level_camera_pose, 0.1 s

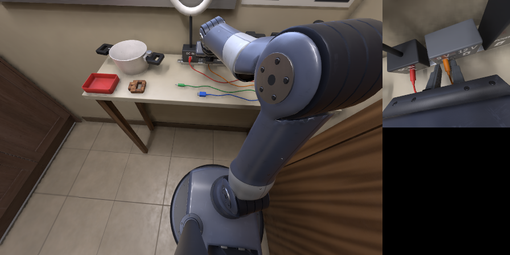R 82 371 596, 7 75 65, 99 0 -10, 24. Base. Camera 1228, 0 86 51, 100 0 0
R521593399507575565599500490024 B500500500

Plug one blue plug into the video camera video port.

R520589395502575566600500498035
